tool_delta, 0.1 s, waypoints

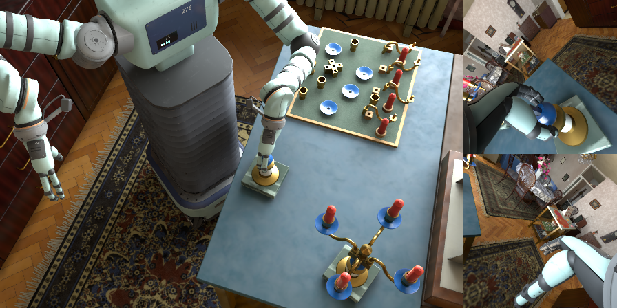R -439 866 452, 0 100 0, 18 0 -98, 81, tips 13 -10 103, 18 89 104, 3 90 105. L 28 1133 631, 1 100 0, 23 -1 97, 51, tips 13 -7 105, 20 -71 105, 6 -71 105. Base. Camera 1258, -5 87 50, 100 6 0

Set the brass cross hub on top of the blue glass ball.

R501500500501500500500 L500500498500501500501t500501500i500499500m500499500 B500500500
